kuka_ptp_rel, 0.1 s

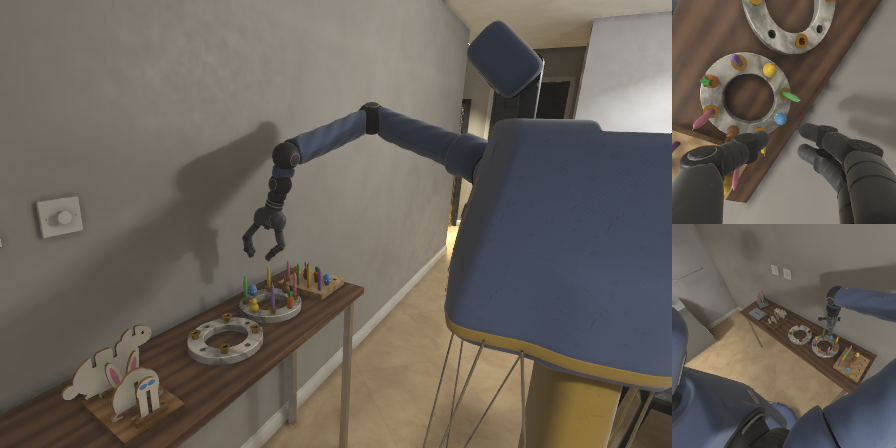R joints 109 32 -115 107 -65 -6 144, 825 -127 203, 30 2 -95, 89 34 29, 37, tips 0 -31 176, 15 29 178, -15 29 178. Torso joints 746. Base. Camera 139 944 659, 34 -90 -26, -93 -36 3

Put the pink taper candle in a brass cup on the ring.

PTP_REL {A1 0.25, A2 1.79, A3 -0.69, A4 0.68, A5 -0.20, A6 -0.65, A7 -0.55}
GRIP(37.4)
